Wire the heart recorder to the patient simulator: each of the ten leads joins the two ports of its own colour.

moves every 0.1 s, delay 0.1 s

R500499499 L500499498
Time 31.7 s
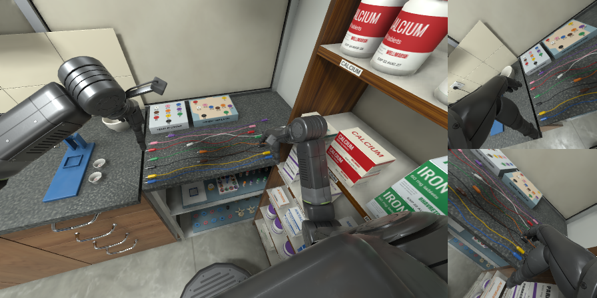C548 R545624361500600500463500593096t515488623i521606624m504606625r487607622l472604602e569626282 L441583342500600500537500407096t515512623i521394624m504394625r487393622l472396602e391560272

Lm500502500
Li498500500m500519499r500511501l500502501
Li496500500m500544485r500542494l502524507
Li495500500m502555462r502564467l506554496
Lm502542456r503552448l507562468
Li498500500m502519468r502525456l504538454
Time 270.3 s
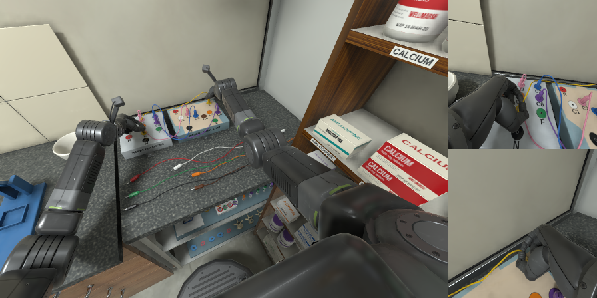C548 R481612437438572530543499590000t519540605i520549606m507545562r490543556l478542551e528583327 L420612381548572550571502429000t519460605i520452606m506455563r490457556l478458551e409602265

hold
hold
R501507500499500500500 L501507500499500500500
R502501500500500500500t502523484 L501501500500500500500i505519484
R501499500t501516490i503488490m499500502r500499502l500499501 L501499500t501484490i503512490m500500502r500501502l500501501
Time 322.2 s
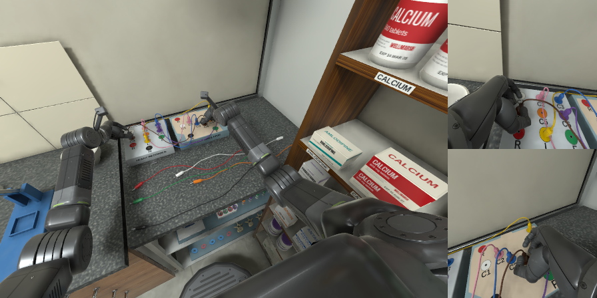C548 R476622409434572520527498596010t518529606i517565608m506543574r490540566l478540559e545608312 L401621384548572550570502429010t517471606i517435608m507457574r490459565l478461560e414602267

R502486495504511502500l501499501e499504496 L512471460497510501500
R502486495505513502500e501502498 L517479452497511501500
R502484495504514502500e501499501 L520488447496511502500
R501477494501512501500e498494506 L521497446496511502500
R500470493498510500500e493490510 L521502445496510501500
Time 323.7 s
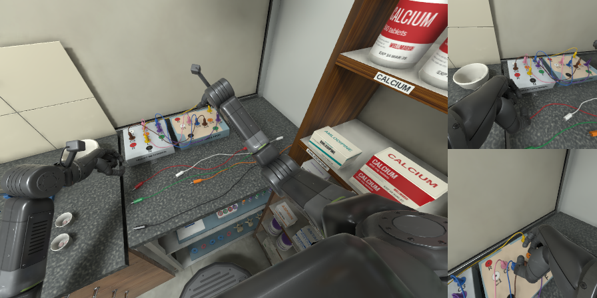C548 R478599405440574530546501589010t518529606i517565608m506543574r490540566l479539560e543602317 L418614335555579527548497412010t517471606i517435608m507457574r490460566l478461560e402616232

R501498499499500499500 L502498495
R501496499497500498500 L504498490501500501500
R500495499497500498500 L506498488501499501500
R500495498497500499500 L505498489501499501500
L503498493
L502499497
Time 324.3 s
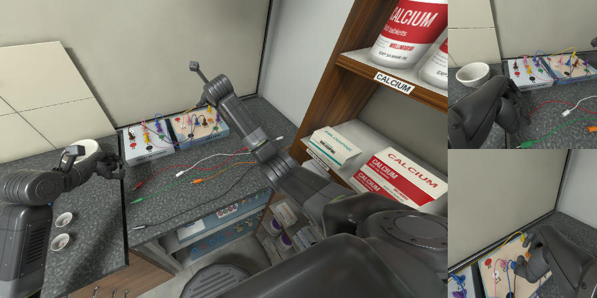C548 R478598405441576527546504589010t518529606i517565608m506543574r490540566l479539560e542600319 L420613331554580528548498413010t517471606i517435608m507457574r490460566l478461560e402617229

R501499500
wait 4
L501499499
hold
hold
Re496501498
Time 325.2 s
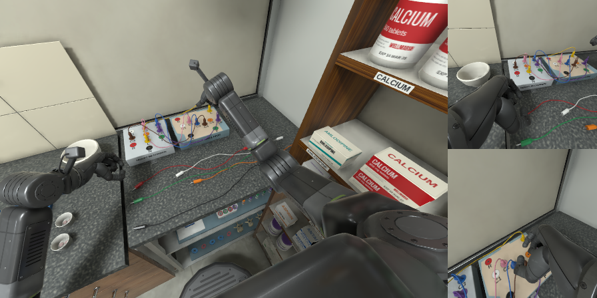C548 R478598405441577526546504589010t518529606i517565608m506543574r490540566l479539560e542600319 L420613330554580528548499412010t517471606i517435608m507457574r490460566l478461560e402618229

Re488505494
Re481507491
Re479508490
hold
hold
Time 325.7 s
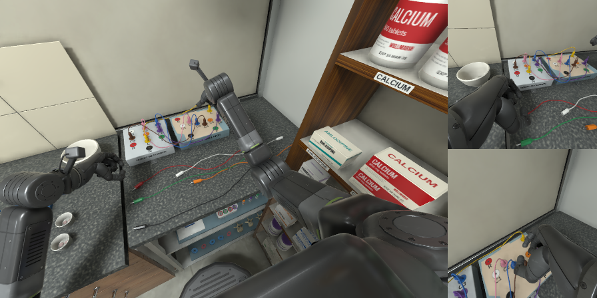C548 R478598405441577526546505589010t518529606i517565608m506543574r490540566l479539560e536602316 L420613330554580528548498412010t517471606i517435608m507457574r490460566l478461560e402617229

hold
hold
R504496500501497500500 L505503489501499501500
R507493501502494501500e513498504 L510509477502497502500
R511489502503490502500e524497507 L515521467501495503500
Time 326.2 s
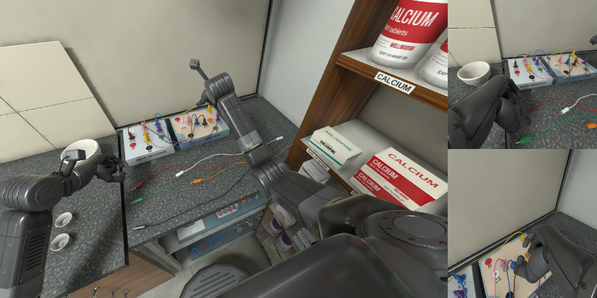C548 R478597405441576525543504590010t518529606i517565608m506543574r490540566l479539560e535603315 L421614327553580529549499413010t517471606i517435608m507457574r490460566l478461560e403618227

R513486502505487503500e527497507 L517531466500493503500
R515487504505488503500 L514533476498493502500
R514490505504491502500 L509527489498495500500
R509495504 L503516498
R503498501
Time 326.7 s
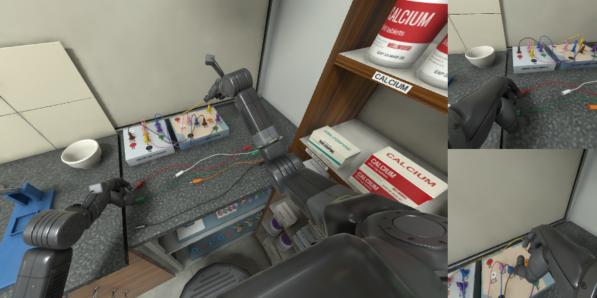C548 R484592407434573519526498596010t518529606i517565608m506543574r490540566l479539560e545602319 L427628317547582533558500418010t517471606i517435608m507457574r490460566l478461560e411624210

hold
hold
L501507499
L501516499
L501525499
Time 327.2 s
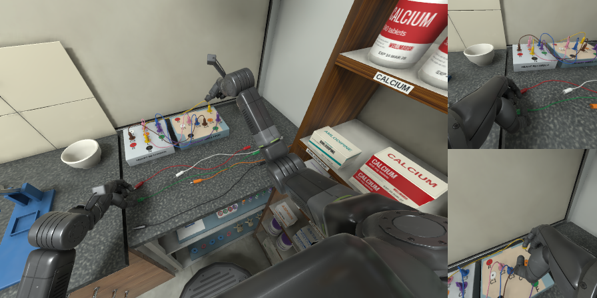C548 R484592407434573519526498596010t518529606i517565608m506543574r490540566l479539560e547602319 L427631317547582533558500418010t517471606i517435608m507457574r490460566l478461560e412625209

L500527499t500498500i500503500
L501522499t500496500i500505500
L500514499t500496500
L500507499t500497500i501505500
Lt500498500i500504500
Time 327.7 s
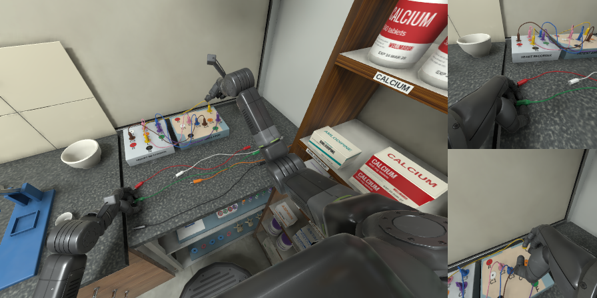C548 R484592407434573519526498596010t518529606i517565608m506543574r490540566l479539560e547602319 L427642317547582533558500418004t517467606i518439608m507457574r490460566l478461560e415626205

Lt500498500
Lt500501499i500502499
Lt501498498i501505497m500500498r500500498l500500498
Lt501494496i502508495m500500497r500500497l501500497
Lt501492496m500500497
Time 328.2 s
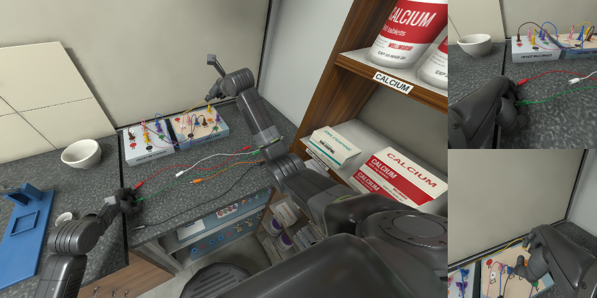C548 R484592407434573519526498596010t518529606i517565608m506543574r490540566l479539560e546602319 L427642317547582533558500418002t518467606i519443607m507457573r490460565l478461559e415626205

Lt501491496i502508496m500500497r500500497l501499497
Lm500500497r500500497
Lm500500497l501500498
Lt500491496i500509496m500500497r500500497l500500498
hold
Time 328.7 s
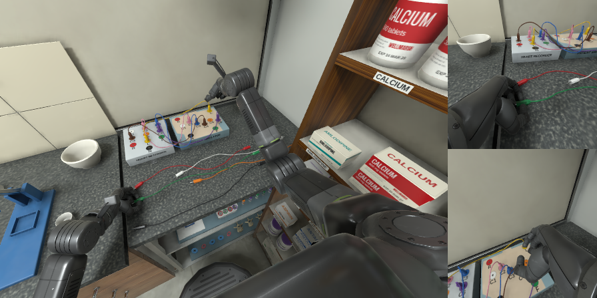C548 R484592407434573519526498596010t518529606i517565608m506543574r490540566l479539560e547602319 L427642317547582533557500418001t518466606i520443607m507456568r490460561l479460555e415626205

Lm500500497r500499497l500500498
L501500499
L501496499500501499500m500500497r500499498l500499498
L501492499500503499500
L501486500501504499500t500492496i501507496m500499498r500499498
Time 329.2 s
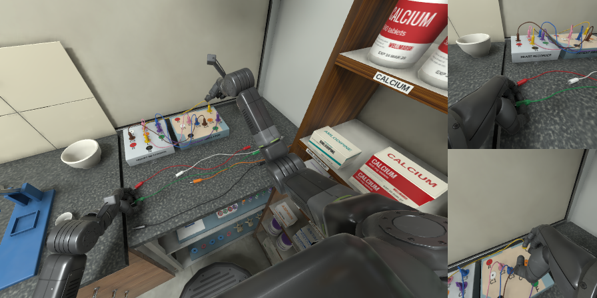C548 R484592407434573519526498596010t518529606i517565608m506543574r490540566l479539560e547602319 L427641317548582532557500418001t518466606i518444608m507456564r490459558l479460552e415626205

L501482500501505499500t500495498i501504498l500499499
L502478500501507499500t500496498i501503498r500499499
L502475500501508498500m500499501r499498500
L503471500501509498500
L504467500501510498500m500500501
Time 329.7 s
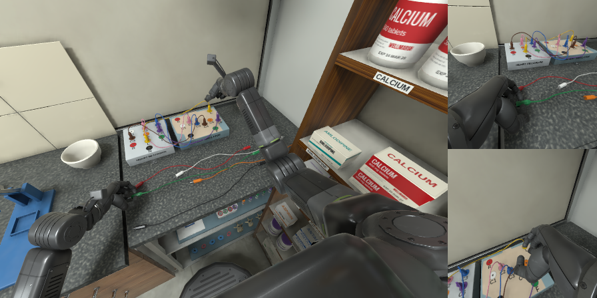C548 R484592407434573519526498596010t518529606i517565608m506543574r490540566l479539560e547602319 L428631317553580528547500412002t518466606i519443608m507455563r490457556l478458551e408623208

L507464500501510499500
L510462500501510499500
L514459498501510499500
L518458495500511500500
L523467482500512500500i500504498
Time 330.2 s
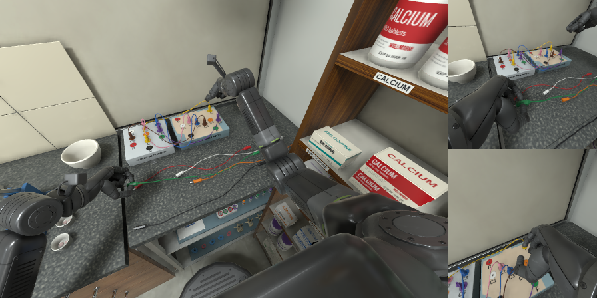C548 R484592407434573519526498596010t518529606i517565608m506543574r490540566l479539560e547602319 L433612316559578519531500405002t518466606i519443608m507455564r489457556l478458551e399617217

L527480469500513500500t501495497i501505497
L528495459500513500500t501494497i501506497m500500499
L525506458500511500500t500493497i501507497
L513523470500504499500t500492496i501508496r500500499
L499537486500496499500t500493497i501507497
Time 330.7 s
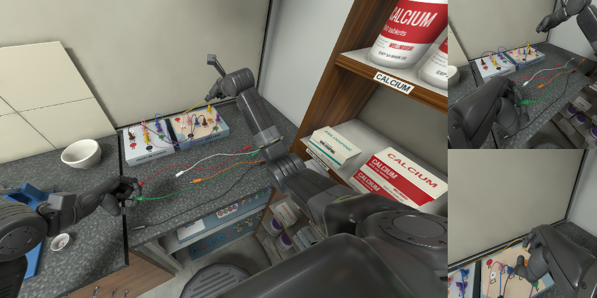C548 R484592407434573519526498596010t518529606i517565608m506543574r490540566l479539560e547602318 L445607301561579508512501401001t518466606i519443608m507455563r489457556l478458551e396615212

L490543496500492500500t500496498i501504498
L487541501500491500500
L487535506500491500500
L486530511500491500500
L487523514500492500500
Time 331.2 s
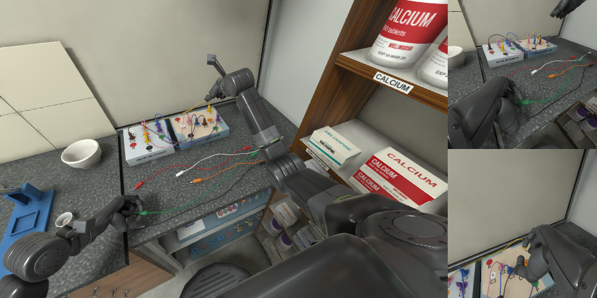C548 R484592407434573519526498596010t518529606i517565608m506543574r490540566l479539560e547602319 L441627299560578515523500403002t518466606i519443608m507455563r490457556l478458551e403618196

L488519515500493500500
L490516513500494501500
L492514511500495501500m500500501
L494512508500495500500r500500501
L495510506500496500500
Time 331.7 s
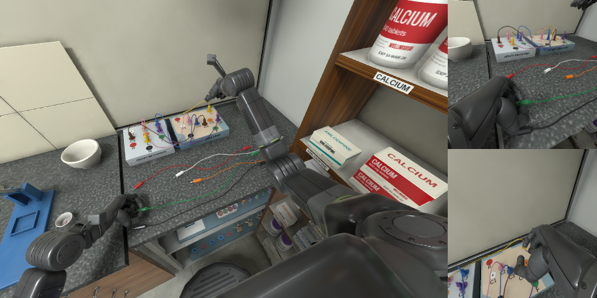C548 R484592407434573519526498596010t518529606i517565608m506543574r490540566l479539560e547602319 L434638307558579522535500406002t518466606i519443608m507455563r490457556l478458551e408621197

L497508504500497500500
L498506503
L499503501500498500500
hold
hold
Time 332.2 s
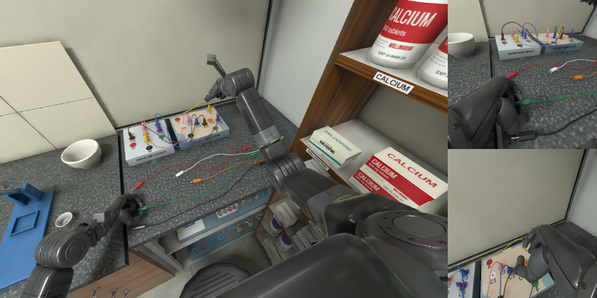C548 R484592407434573519526498596010t518529606i517565608m506543574r490540566l479539560e547602319 L433641309557578524539500408002t518466606i519443608m507455564r490457557l478458551e410623198

hold
Lt500498499i500502499
L500500500t499500500i500501500
Lt500501500i500499500
Lt500502500i500498500
Lt500503500i500498499
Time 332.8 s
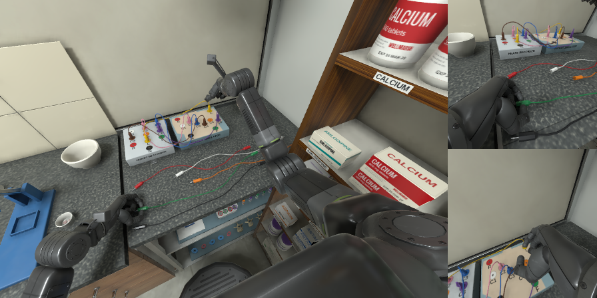C548 R484592407434573519526498596010t518529606i517565608m506543574r490540566l479539560e547602319 L433641309557578524539500408003t517467607i519442609m507455564r490457557l478458551e411623198

Lt500503500i500497500
Lt500504500i499494500m500501504r500501502l500501503
Lt500502500m500500506r500502507
Lm500500506l501502506
L501500499m499500506r500501505l501501505
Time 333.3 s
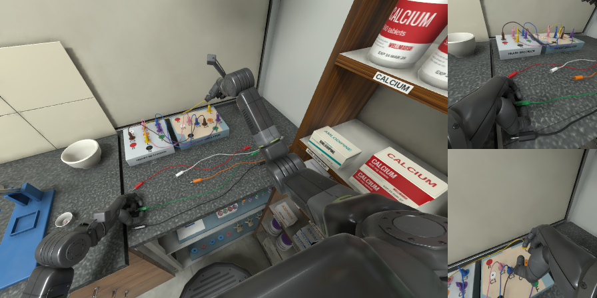C548 R484592407434573519526498596010t518529606i517565608m506543574r490540566l479539560e547602319 L433641309557579524539500408010t517471606i518436608m507456567r490458559l478459553e411623198

Lm499501505r500500506l500500504
Lr500500506l501500504
L500499500500501500500r500500507l501500504
L500498500l501501504
L501494500500501501500l500501502
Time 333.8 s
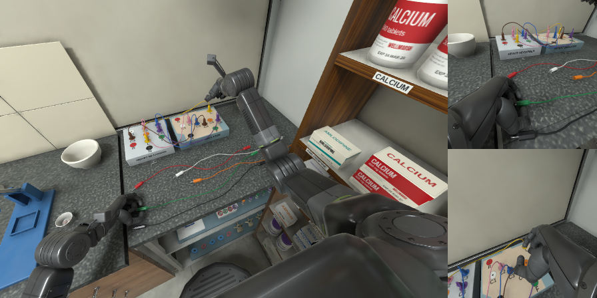C548 R484592407434573519526498596010t518529606i517565608m506543574r490540566l479539560e546602319 L433641309557579524539500408010t517471607i518435608m506457574r490460569l479461560e410623198

L502487500501501504500r500500502l500500499
L503482501502502508500r500500499l500500498
L504482502503504513500r500500498
L506484502504505517500l500500499
L506487503505506518500r500500498l500500499
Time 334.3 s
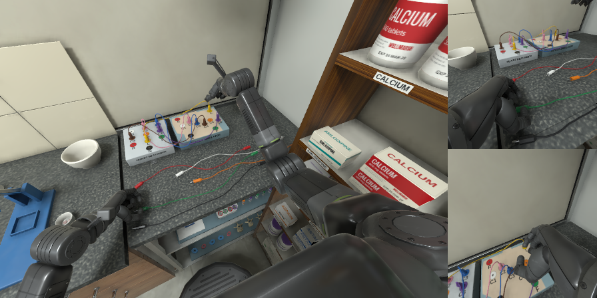C548 R484592407434573519526498596010t518529606i517565608m506543574r490540566l479539560e547602319 L433635310546585524535508406010t517471607i518435608m506457574r490460570l479461560e409622201

L508491504504505518500r500500498
L509493504504505519500r500500498
L511494504504504519500r500500498
L511495505504504519500r500500498
L512495506503504519500
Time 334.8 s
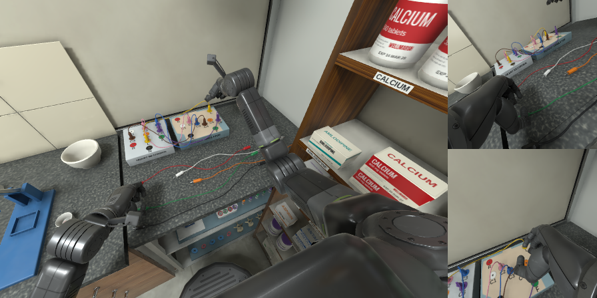C548 R484592407434573519526498596010t518529606i517565608m506543574r490540566l479539560e547602319 L437631312518594528521524405010t517471607i518435608m506457574r490460567l479461560e409623206

L512496507503503519500
L513497507503503518500
L515498507503503519500
L512498505503502515500e503501514
L507498502e483492513
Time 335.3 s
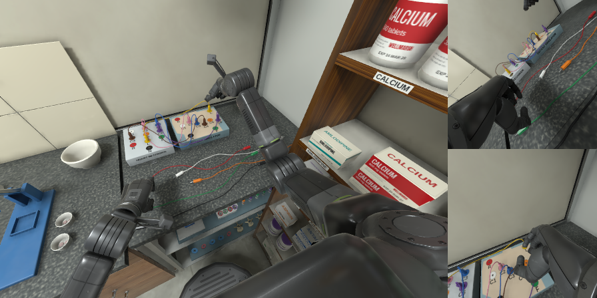C548 R484592407434573519526498596010t518529606i517565608m506543574r490540566l479539560e546602319 L442630316488594533505534406010t517471607i518435608m506457574r490460566l479461560e414626213

L501499500500500502500e467483514
Le463478515
Le464476515
Le467475516
Le470474517
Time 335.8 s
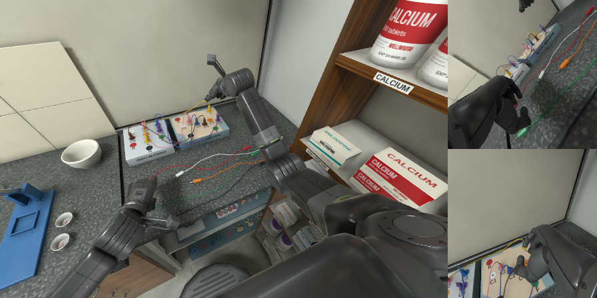C548 R484592407434573519526498596010t518529606i517565608m506543574r490540566l479539560e547602319 L443630317484593534504535406010t517471607i518435608m506457574r490460566l479461560e401618221

Le473474518
Le475473518
Le478473518
L503498501501501503500t500501500e487480520
L509498504502501510500e503495524
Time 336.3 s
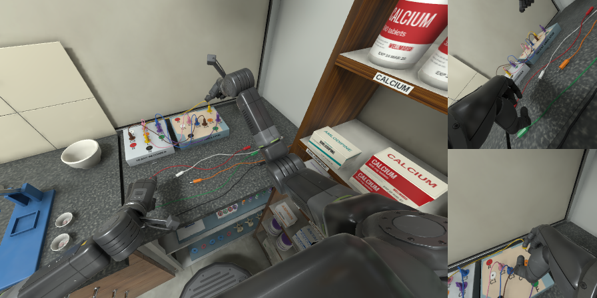C548 R484592407434573519526498596010t518529606i517565608m506543574r490540566l479539560e547602318 L443630316484593534504535406010t517471607i518435608m506457574r490460566l479461560e388605230

L516499508502502517500
L521498511502502519500
L523499513502501520500
L526498514501500519500
L529499516499499519500e539506540
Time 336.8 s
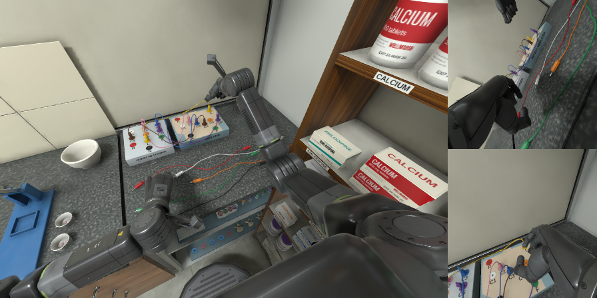C548 R484592407434573519526498596010t518529606i517565608m506543574r490540566l479539560e546602318 L450629322459583538491537408011t517472607i518435608m506457574r490460566l479461560e396607244

L533499519496497517500e546503544
L534500521493495515500
L534502520489492512500
L530504518488491510500
L527505516487492508500e549491528
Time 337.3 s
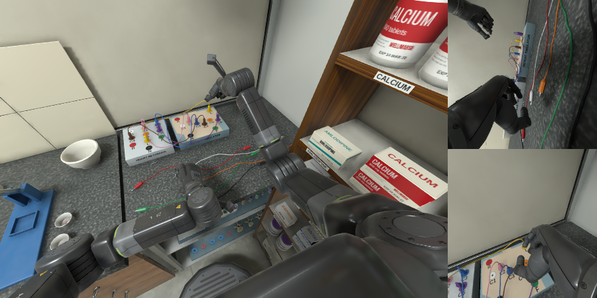C548 R484592407434573519526499596010t518529606i517565608m506543574r490540566l479539560e546602318 L466630331435572523491523403011t517472607i518435608m506457574r490460566l479461560e420609264

L521508512488494507500e539488522
L514510507492496506500e528491514
L507510503496498504500
hold
hold
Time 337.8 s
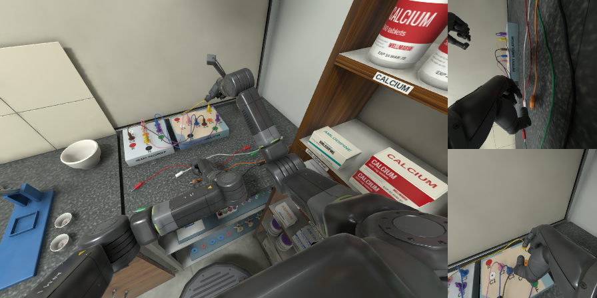C548 R484592407434573519526499596010t518529606i517565608m506543574r490540566l479539560e546602318 L474635336426567507498507400011t517472607i518435608m506457574r490460566l479461560e438605273

hold
L499499499500500500500
hold
L500499499
L500502499
L499509500
L499514500t500495500i501506500
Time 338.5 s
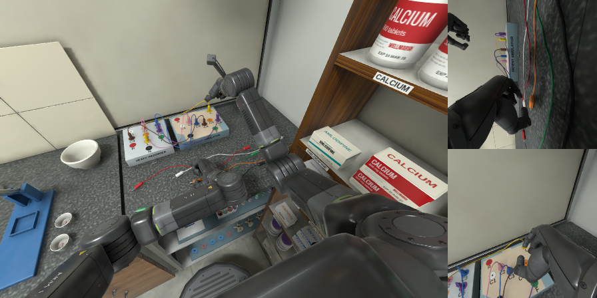C548 R484592407434573519526499596010t518529606i517565608m506543574r490540566l479539560e546602318 L474635336426567507497507400011t517472607i518435608m506457574r490460566l479461560e438605273

L499514500500501500500
L500509499
L499504499t500498500i500504500
Lt500502499i500502499
Lt501499498i501505497m500500499r500500498l500500499
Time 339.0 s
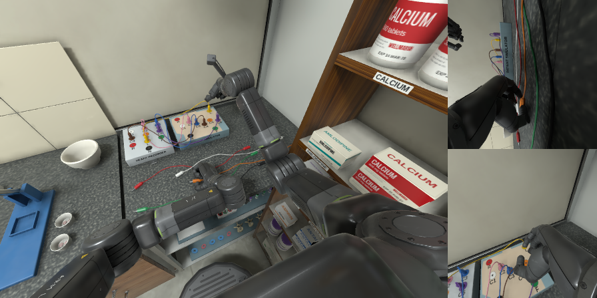C548 R484592407434573519526499596010t518529606i517565608m506543574r490540566l479539560e546602318 L474641336426567507497507400004t517468606i518440608m506457574r490460566l479461560e439607272

Lt501495497i501507496m500500497r500500497l501500497
Lt501497499i501504498r500500497
Lt501497499m500500497r500500497l501499497
Lt501497499i501504499m500500497r500500497l501500497
Lt501496498i501506498m500500497r500500497l500500498
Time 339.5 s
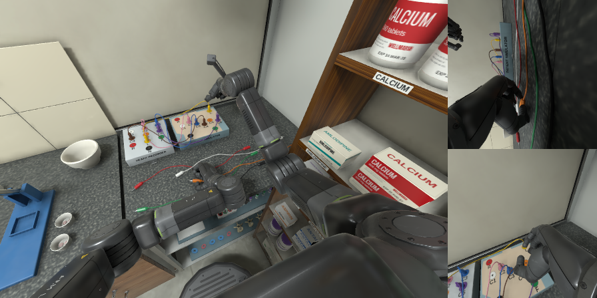C548 R484592407434573519526499596010t518529606i517565608m506543574r490540566l479539560e546602318 L474641336426567507497507400002t517467606i519443607m506457571r490460564l479461557e438607272

Lt501495497i501507497m501500497r500500497l500500498
Rt500499500i500501500 L499499499t501494497i501508496m501500497r500500497l500500498
R497500495503500499500 L497497498t501493496i501509495m500500497l500499498
R494501490507499497500 L494493497t501494497i501508496m500500497r500499498l500499498
R490505483512499497500 L490488495t500497498i500505498r500499498
